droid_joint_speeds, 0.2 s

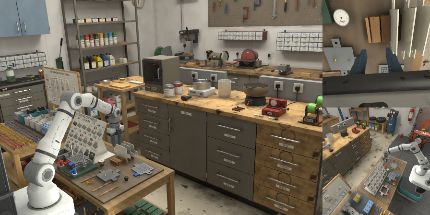R joints -14 36 86 0 58 -76, 638 146 162, 0 0 -100, 100 0 0, 37. Torso joints 418. Base. Camera -426 -1359 954, 68 68 -29, 70 -72 -5

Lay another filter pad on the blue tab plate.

[-0.03, 0.34, -0.54, 0.00, 0.20, 0.03, 0.83, 0.000, 0.000, 0.000, 0.00]
